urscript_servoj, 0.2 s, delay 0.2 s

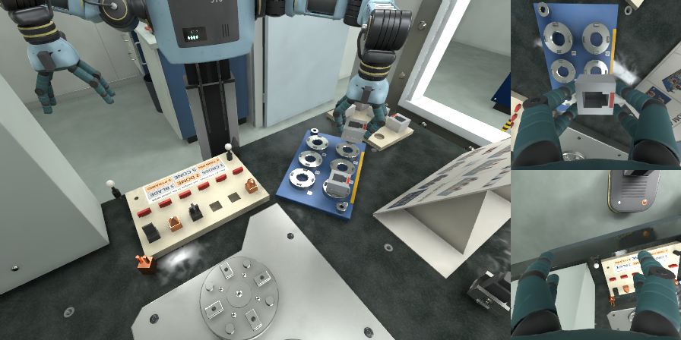R joints 23 109 -9 129 -67 91 124, 333 -351 252, 0 0 -100, 0 100 0, 112, tips 19 -66 131, 19 66 131, -19 66 131, -19 -66 131. L joints 88 48 -82 81 -93 96 82, 545 282 173, 0 0 -100, 65 76 0, 45, tips 19 30 130, 19 -31 131, -19 -31 131, -19 30 131. Torso joints 730. Base. Camera 969 -100 548, -68 19 -71, 29 96 -2
servoj([0.4037, 1.9001, -0.1498, 2.2440, -1.1655, 1.5861, 2.1567]) # right
rq_move(0) # right
set_thumb([0.019, -0.066, 0.131]) # right
set_index([0.019, 0.066, 0.131]) # right
set_middle([-0.019, 0.066, 0.131]) # right
set_ring([-0.019, -0.066, 0.131]) # right
servoj([1.5313, 0.8454, -1.4323, 1.4224, -1.6153, 1.6715, 1.4309]) # left
rq_move(153) # left
set_thumb([0.019, 0.030, 0.130]) # left
set_index([0.019, -0.031, 0.131]) # left
set_middle([-0.019, -0.031, 0.131]) # left
set_ring([-0.019, 0.030, 0.131]) # left
set_torso([0.730])
set_base([0.000, 0.000, 0.0000])

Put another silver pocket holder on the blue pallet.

servoj([0.4059, 1.8994, -0.1611, 2.2480, -1.1720, 1.5786, 2.1573]) # right
servoj([1.4580, 0.8460, -1.4622, 1.4196, -1.6505, 1.5806, 1.4268]) # left
rq_move(187) # left
set_thumb([0.019, 0.011, 0.125]) # left
set_index([0.019, 0.001, 0.119]) # left
set_middle([-0.019, 0.001, 0.119]) # left
set_ring([-0.019, 0.000, 0.120]) # left
set_torso([0.733])
set_base([0.000, 0.000, -0.0001])
